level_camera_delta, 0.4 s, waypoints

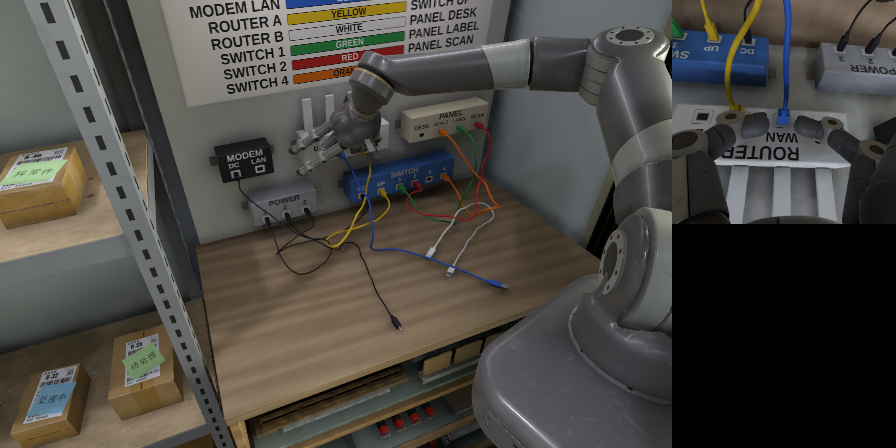R 2 471 946, -23 82 53, -92 -1 -39, 25, tips 0 -27 159, 30 125 157, 0 21 160, -30 125 157. Base. Camera 711, -2 59 81, 100 4 0

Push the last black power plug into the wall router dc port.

R523464436497523500496t500503499i500501500m500500500r500500500 B500500500
